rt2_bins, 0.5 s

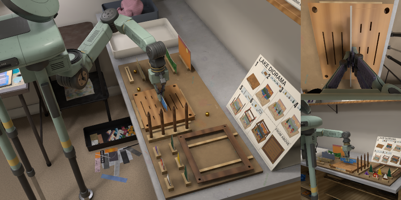R 585 -161 91, -1 -6 -100, -99 13 0, 2. Base. Camera 117 -1370 1126, 25 73 -63, 92 -39 -9

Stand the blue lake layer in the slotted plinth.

0 129 128 117 128 128 128 255 128 128 128
